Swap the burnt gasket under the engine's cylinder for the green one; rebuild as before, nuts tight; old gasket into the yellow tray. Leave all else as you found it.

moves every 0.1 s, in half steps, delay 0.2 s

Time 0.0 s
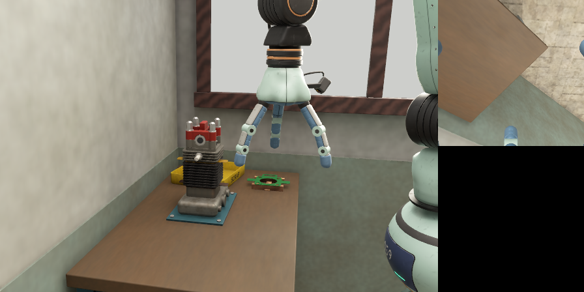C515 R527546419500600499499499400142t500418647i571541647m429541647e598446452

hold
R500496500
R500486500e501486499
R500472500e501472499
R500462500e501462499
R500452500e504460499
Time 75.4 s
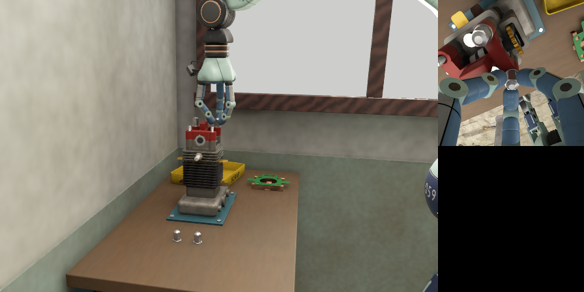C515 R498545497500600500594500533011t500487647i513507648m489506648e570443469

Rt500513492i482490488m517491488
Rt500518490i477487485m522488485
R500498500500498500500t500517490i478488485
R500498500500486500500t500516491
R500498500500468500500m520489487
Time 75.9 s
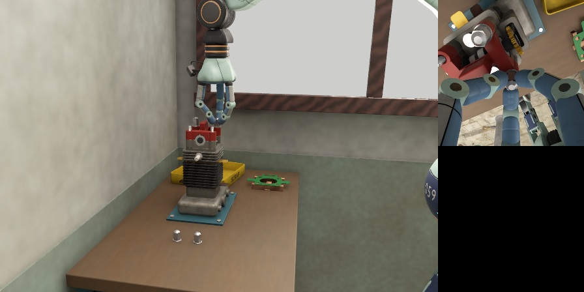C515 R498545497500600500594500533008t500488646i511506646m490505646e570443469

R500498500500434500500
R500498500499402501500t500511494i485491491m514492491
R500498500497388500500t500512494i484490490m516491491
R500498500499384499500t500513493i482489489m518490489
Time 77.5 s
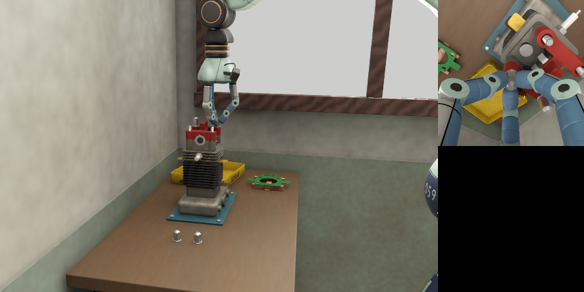C515 R498545497500600500402500480008t500488646i510506646m490505646e570443469

R500500497500384500500
R500498497499386499500
R500498497499386499500
R500500497499386499500i481487486
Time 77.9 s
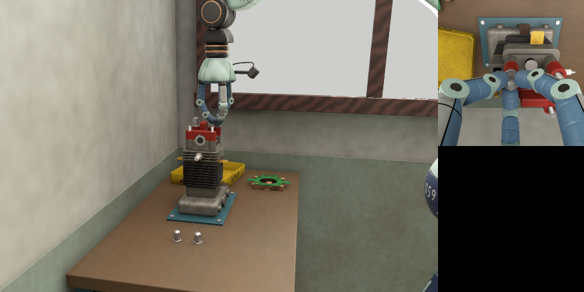C515 R498545497500600500452500412008t500488646i510506646m490505646e570443469

R500500497499384499500
R501498499499386499500
R501498499499386501500
R501500499499394501500
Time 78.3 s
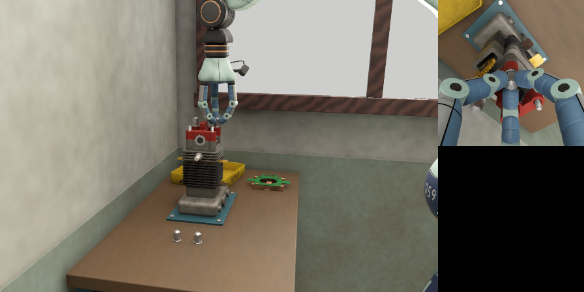C515 R497545497500600500537500407008t500488646i511506646m490505646e570443469

R500500500500432500500
hold
R500498500500496500500
hold
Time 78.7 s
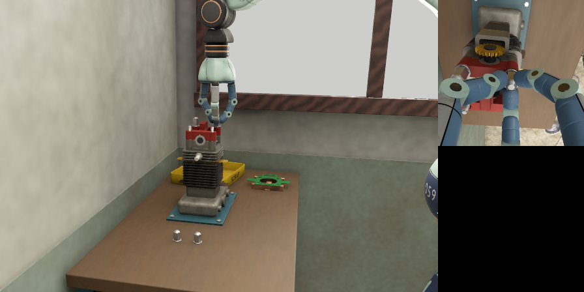C515 R497545497500600500584500445008t500488646i511506646m490505646e570443469

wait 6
Rt500509496i489494494m511494494
Rt500499500i499500500m501500500
Rt500498500i502501500m498501500
Rt500496500i503502500m497502500
Rt500496499i503502499m497502499
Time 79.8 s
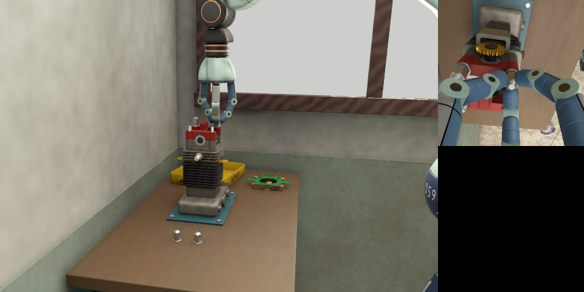C515 R497545497500600500584500446010t500487647i512507647m489506647e570443469

hold
Rt500499500m497502500
Rt500499500
R500498500500508500500
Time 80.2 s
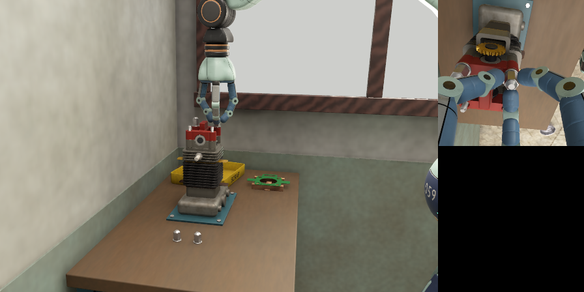C515 R497545497500600500584500446018t500483646i515508646m486508646e570443469

R500496500500522500500
R500492500500548500500
R500490500500582500500
R500490500501606499500
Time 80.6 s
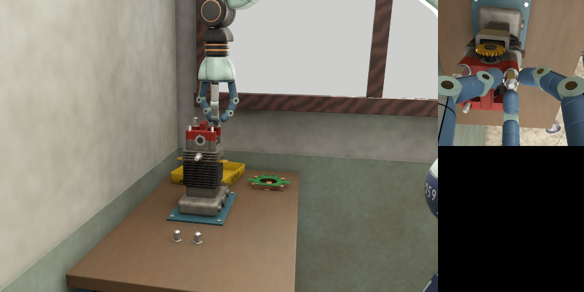C515 R497544497500600500577500436020t500482646i516509646m485509646e570443469

R500496500501612499500
R500500500501612501500
R500502500501610501500
R500500500500610500500
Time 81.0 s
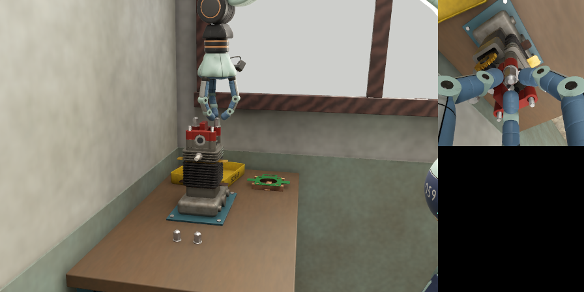C515 R497543497500600500509500400020t500482646i516509646m484509646e571442469

R500500500500610500500
R500500500500612500500
R500500500501612499500
R500500500503614500500
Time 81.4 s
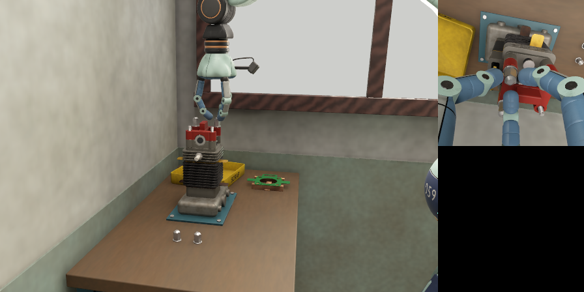C515 R497543497500600500432500427020t500482646i516509646m484509646e571442469

R500500500501612501500
R500500500501610501500
R500500500500610500500
R500500500500612500500
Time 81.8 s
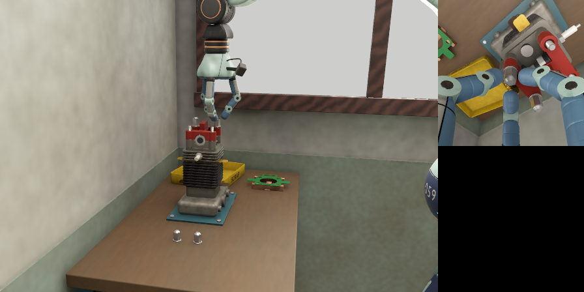C515 R497543497500600500400500504020t500482646i516509646m484509646e571442469

R500500500501614501500
R500500500501610501500
R500500500500612500500
R500500500500610500500
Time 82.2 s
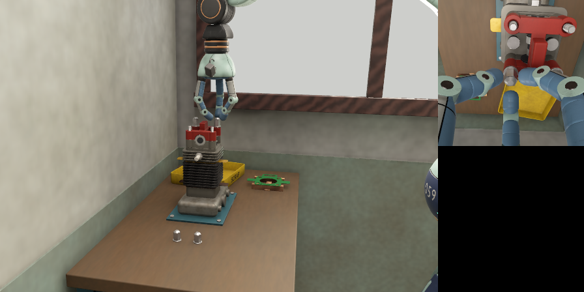C515 R497543497500600500437500578020t500482646i516509646m484509646e571442469

R500500500503614500500
R500502500503610500500
R500504500501610501500
R500508500501612501500
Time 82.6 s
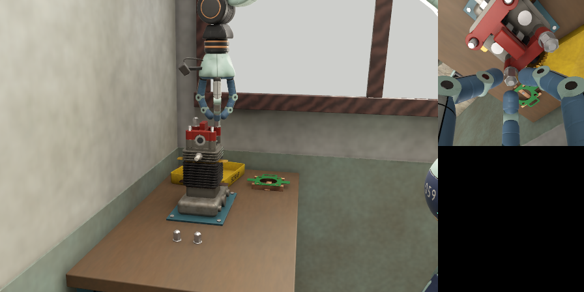C515 R497543497500600500517500599020t500482646i516509646m484509646e571442469

R500510500500612500500
R500510500500586500500
R500504500500542500500
Rt500499501
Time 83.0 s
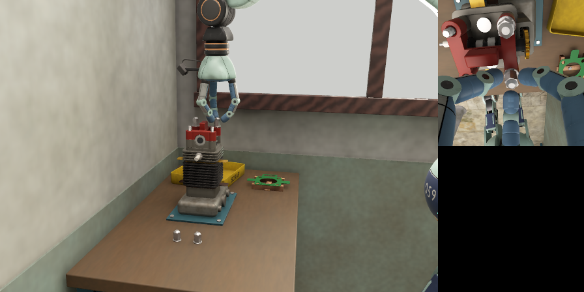C515 R497545497500600500584500555020t500482646i516509646m484509646e570443469

hold
hold
Rt500503501i496498500m504498500
hold
Rt500504500m504498500
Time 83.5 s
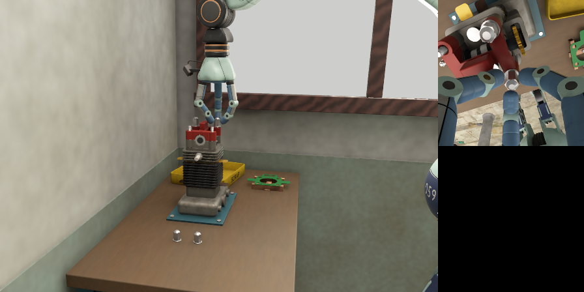C515 R498545497500600500589500545018t500484646i515508646m485509646e570443469

Rt500505500i496498500m504498500
Rt500505500i500501500m502499500
Rt500502499i497498498m503498498
Rt500506496i491494494m509495494
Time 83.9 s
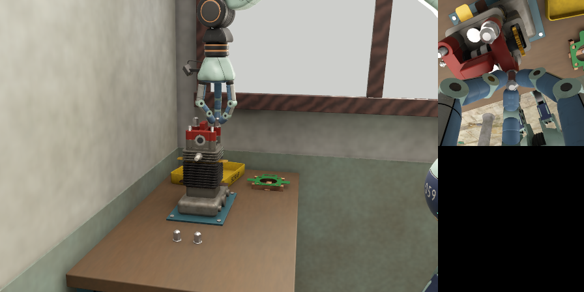C515 R497545497500600500589500545011t500488647i513507647m488507647e570443469

Rt500511493i484491490m515491490
R500500500500492500500t500512493i484491490m516491490
R500498500500478500500
R500498500500452500500i485491491
R500498500500418500500
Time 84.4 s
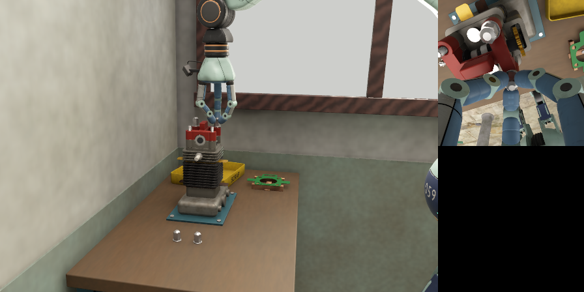C515 R497545497500600500587500550008t500489646i511506646m489506646e570443469

R500498500500396500500
R500498500499390501500
R500498500497386500500
R500498500499388499500
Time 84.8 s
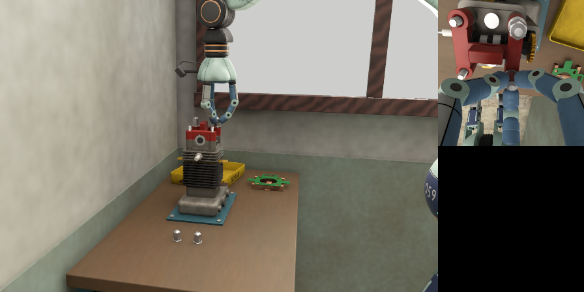C515 R498545497500600500540500592008t500489646i511506646m489506646e570443469

R500498500500388500500
R500498500500386500500
R499498501499390499500
R497498500499390499500
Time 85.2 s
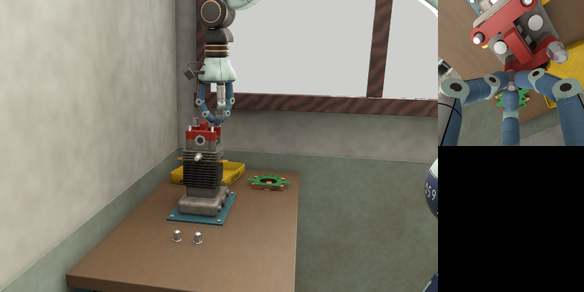C515 R498545497500600500457500590008t500489646i511506645m489506646e570443469

R499498499497386500500
R499498499497388500500
R499498499500390500500
R499498499500390500500i486492492m516493491
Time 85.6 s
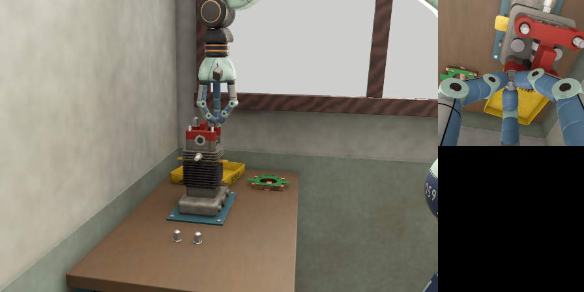C515 R498545497500600500404500527008t500488646i510506645m489505646e570443469

R499498499499390499500
R499498499499388499500
R499500499497388500500
R499500499497388500500
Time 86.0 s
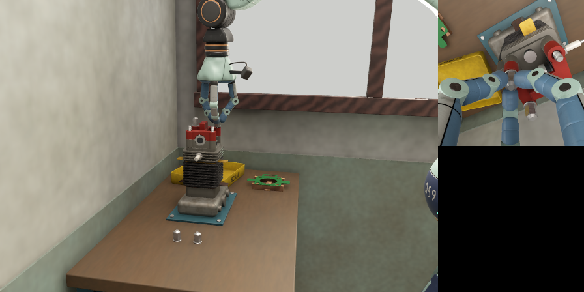C515 R498545497500600500416500446008t500488646i511506646m489505646e570443469

R500498497500390500500
R500498497500388500500
R500500497499386499500
R500500497499388499500
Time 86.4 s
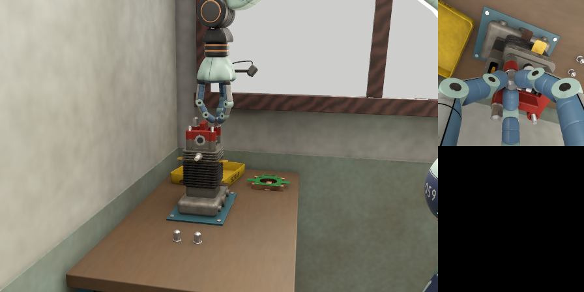C515 R498545497500600500485500401008t500488646i511506646m490506646e570443469

R500498497499388501500
R501498499499388501500
R501500499499414499500t500513493m514493492
R500500500500460500500
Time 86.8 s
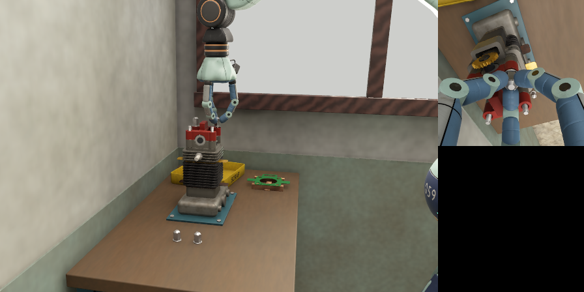C515 R497545497500600500565500424008t500488646i511506646m490506646e570443469

R500500500500490500500
hold
hold
hold
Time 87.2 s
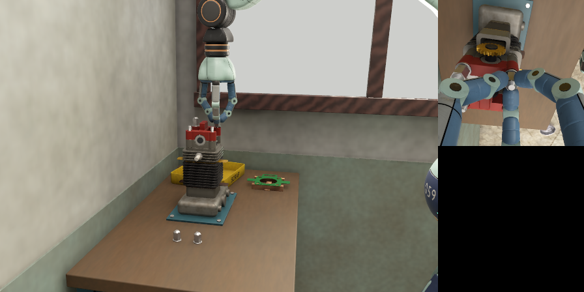C515 R497545497500600500584500446008t500488646i511506646m490506646e570443469

hold
R501500499
hold
hold
Rt500506497i492496496m507496496
Rt500499500i499500500m501500500
Rt500498500i502501500m498501500
Rt500497500i503502500m497502500
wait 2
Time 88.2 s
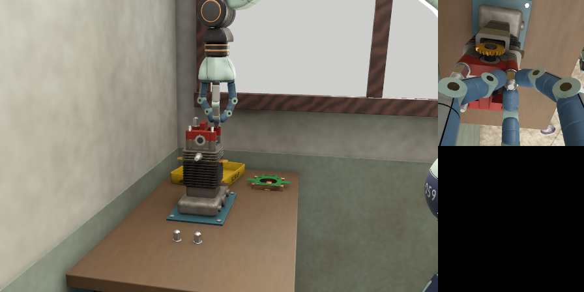C515 R498545497500600500584500446013t500485646i513507646m488507646e570443469

Rt500499500
Rt500498500i501501500m499501500
R500498500500508500500
R499496499500520500500m499501500
R499494499500548500500
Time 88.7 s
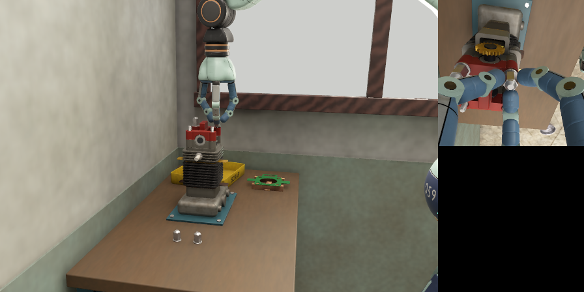C515 R498545497500600500583500445017t500483646i515508646m486508646e570443469

R500490500501584501500
R501490501503604500500
R500494500500610500500
R500500500500610500500
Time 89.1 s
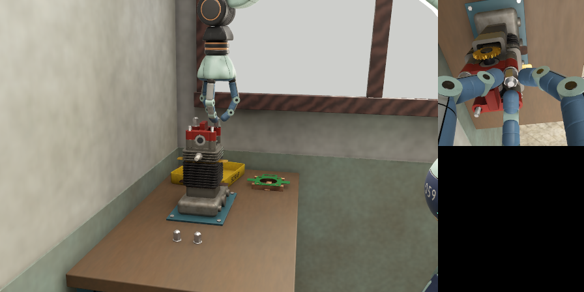C515 R498543497500600500549500413019t500483646i515508646m485509646e571442469

R500500500500614500500
R500500500501612501500
R500500500503610500500
R500500500501612499500
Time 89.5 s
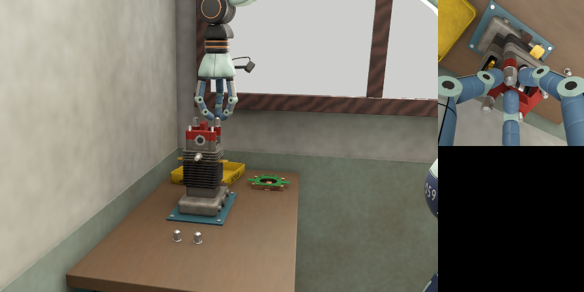C515 R498543497500600500467500406019t500483646i515508646m485509646e571442469

R500500500500612500500
R500500500501612501500
R500500500501614501500
R500500500500610500500
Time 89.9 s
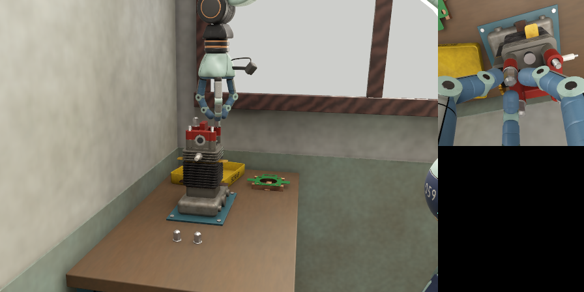C515 R498543497500600500407500462019t500483646i515508646m485509646e571442469

R500500500500612500500
R499502501501612501500
R500500500501612501500
R500500500500612500500
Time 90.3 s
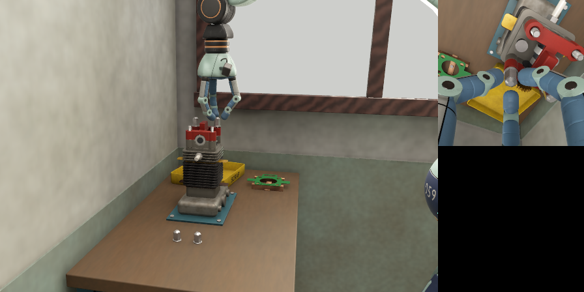C515 R498543497500600500411500545019t500483646i515508646m485509646e571442469

R500500500500612500500
R500500500501610501500
R500500500503614500500
R500502500501612499500
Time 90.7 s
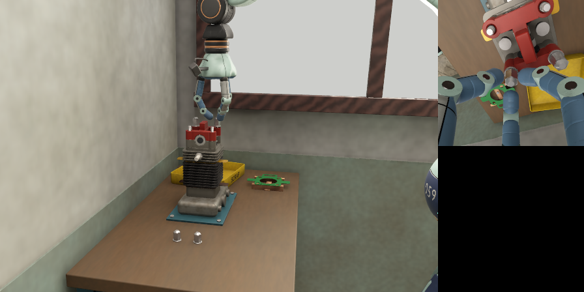C515 R497543497500600500475500597019t500483646i515508646m485509646e571442469

R500506500501610501500
R500508500501610501500
R500510500501614501500
R500508500500586500500
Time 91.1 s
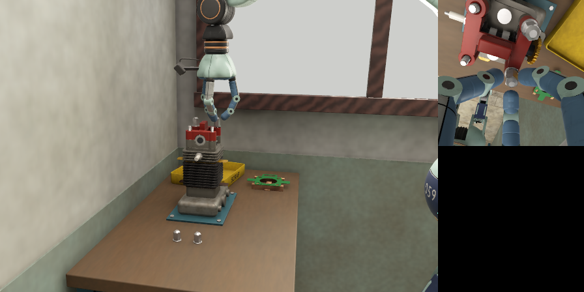C515 R497543497500600500556500583019t500483646i515508646m485509646e570443469

R500504500500542500500
Rm499500501
Rt500498501
hold
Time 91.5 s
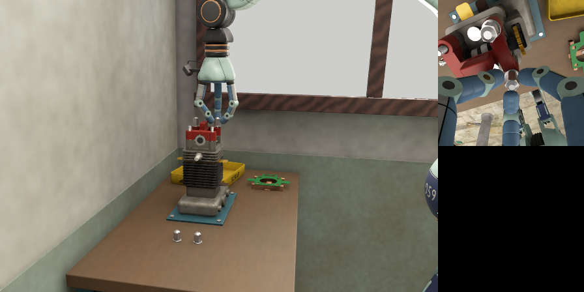C515 R498545497500600500589500545018t500483646i515508646m485509646e570443469

Rt500503501i496498501m505498500
Rt500504501
Rt500504500i496498500m505497499
Rt500506500i495497500m505497500
Rt500506500i499499500m501499500
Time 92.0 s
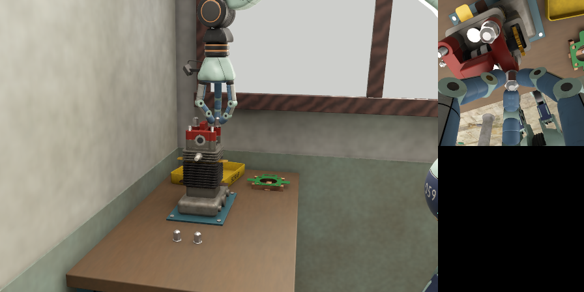C515 R497545497500600500589500545012t500487647i513507647m488507647e570443469

Rt500503498i495497497m504498497
Rt500507495i488493493m511494493
Rt500512492i482490488m516490489
R501500499500492500500m516490490
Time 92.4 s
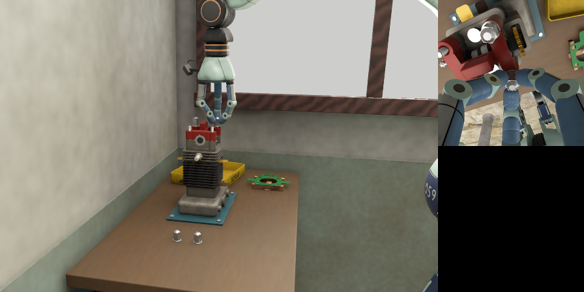C515 R497545497500600500589500545010t500488647i512507647m489507646e570443469

R501500499500478500500m516491490
R500498500500452500500
R500498500500418500500
R500498500499396499500i484491490
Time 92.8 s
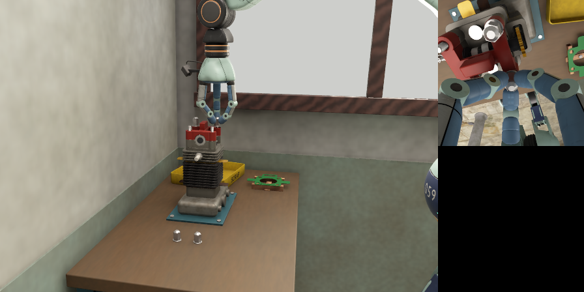C515 R498545497500600500579500562008t500489646i511506646m489506646e570443469

R500498500499390499500
R500498500497386500500
R500498500497388500500
R500498500500390500500
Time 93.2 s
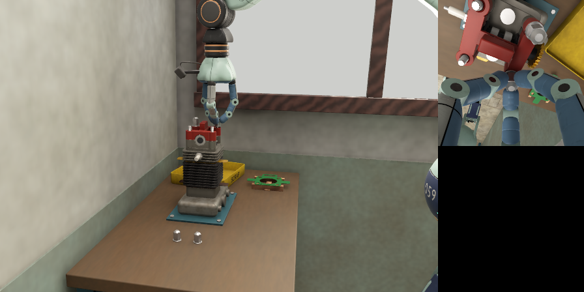C515 R498545497500600500508500600008t500489646i511506646m489506646e570443469

R499498499500388500500
R499498499499388499500
R499498499499390499500
R499500499497388500500
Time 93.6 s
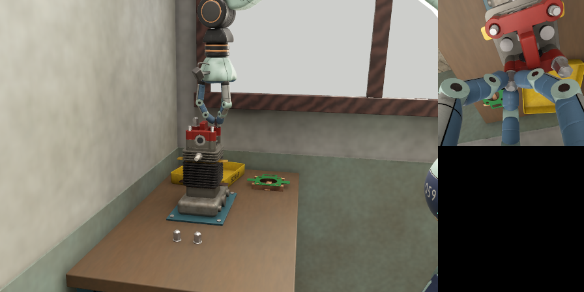C515 R498545497500600500431500572008t500489646i511506646m489506646e570443469

R499498499497386500500
R499498499500390500500
R499498499500390500500
R499498499499388499500
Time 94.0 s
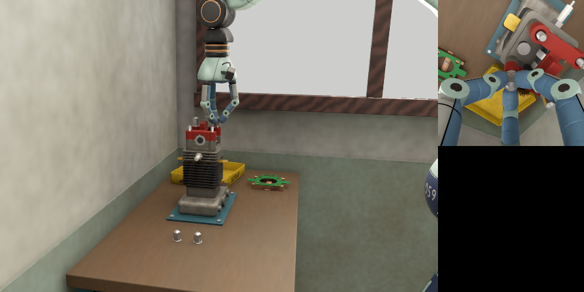C515 R498545497500600500400500496008t500488646i510506646m489505646e570443469

R499500499499388499500
R500500497497388500500t500513493m516493491
R500498497497388500500
R499498499500388500500
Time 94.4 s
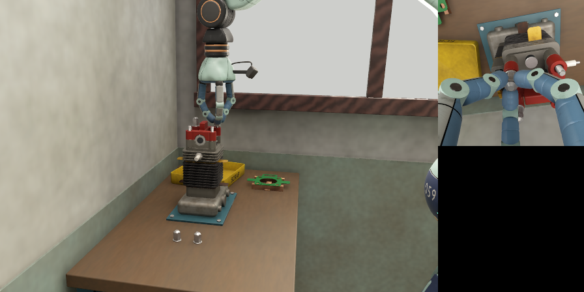C515 R498545497500600500437500422008t500488646i511506646m489505646e570443469

R500498497500388500500
R500498497499388499500
R500500497499388499500
R500500497499390501500
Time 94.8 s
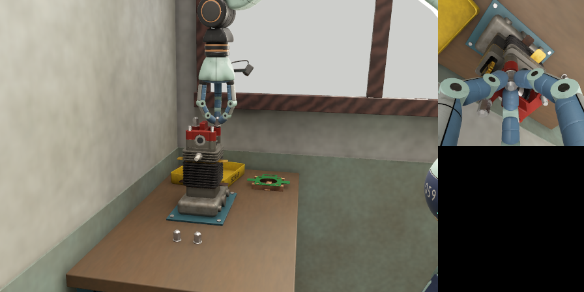C515 R498545497500600500518500402008t500488646i511506646m489506646e570443469

R500498497497390500500
R500498497499414499500
R500500497500460500500
hold
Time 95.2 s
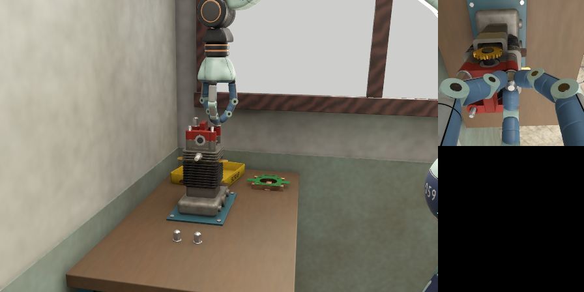C515 R497545497500600500581500442008t500488646i511506646m490506646e570443469

hold
R501500499500500500500t500510495i488493493m512494494
Rt500503498i496498498m504498498
Rt500499500i501501500m499501500
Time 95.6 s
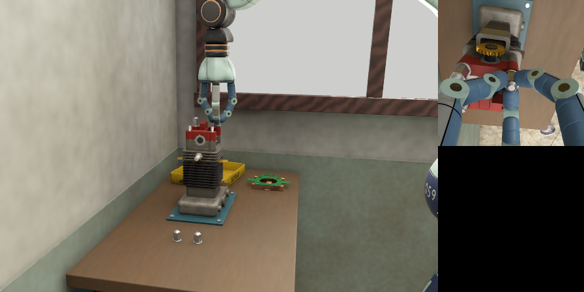C515 R497545497500600500584500446008t500488646i511506646m490506646e570443469

Rt500497500i503502500m497502500
Rt500496500i503502500m496502500
Rm497502500
hold
